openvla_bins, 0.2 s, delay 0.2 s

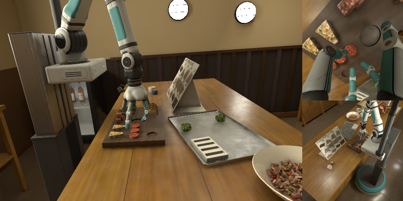R -58 76 850, 7 95 31, 100 -5 -7, 44, tips 0 -31 146, 98 -32 141, 17 25 147, -17 24 146, -97 -31 141. Base. Camera 402, -7 -95 -30

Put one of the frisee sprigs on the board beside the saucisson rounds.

161 122 124 129 148 134 82 128 128 128 129 128 128 129 129 128 127 128 128 125 127 126 128 128 128
